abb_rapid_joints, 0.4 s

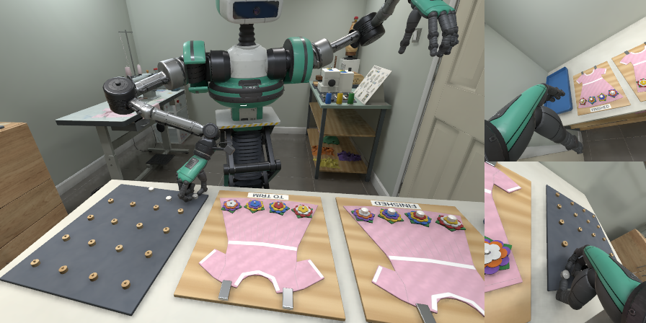R joints 80 57 -104 124 -145 95 -53, 418 -236 804, 1 -1 -100, 63 -78 1, 11, tips 17 29 106, 18 66 108, 6 43 74, -10 40 66, -21 39 59. L joints 17 110 19 103 106 -77 20, 446 396 1221, 0 0 -100, -100 0 0, 96, tips 15 12 123, 21 -106 124, 4 -106 125, -13 -107 122, -28 -104 102. Torso joints 247. Base. Camera 1083 -152 1264, -89 10 -45, 13 99 -3
T_ROB_R: MoveAbsJ [80.2,56.8,-103.8,124.4,-145.0,95.3,-53.2], vmax, fine, tool0;
T_ROB_R: g_MoveTo 10.7;
T_ROB_R: Set_thumb [17.3,28.8,106.0];
T_ROB_R: Set_index [17.6,65.6,107.6];
T_ROB_R: Set_middle [6.4,43.3,74.4];
T_ROB_R: Set_ring [-9.7,40.2,65.7];
T_ROB_R: Set_little [-20.9,39.1,59.2];
T_ROB_L: MoveAbsJ [17.0,110.0,19.4,103.3,105.6,-77.4,19.5], vmax, fine, tool0;
T_ROB_L: g_MoveTo 96.0;
T_ROB_L: Set_thumb [15.0,12.0,123.1];
T_ROB_L: Set_index [21.1,-105.7,124.2];
T_ROB_L: Set_middle [4.0,-106.2,125.3];
T_ROB_L: Set_ring [-12.5,-106.9,121.5];
T_ROB_L: Set_little [-28.2,-104.4,102.2];
Set_torso [247.0];
Set_base [0.0,0.0,0.0];

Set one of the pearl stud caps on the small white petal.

T_ROB_R: MoveAbsJ [80.2,56.8,-103.8,124.3,-145.1,95.2,-53.2], vmax, fine, tool0;
T_ROB_R: g_MoveTo 3.7;
T_ROB_R: Set_thumb [17.3,33.8,106.0];
T_ROB_R: Set_index [17.6,60.6,107.6];
T_ROB_R: Set_middle [6.4,43.3,74.5];
T_ROB_R: Set_little [-20.6,39.1,59.3];
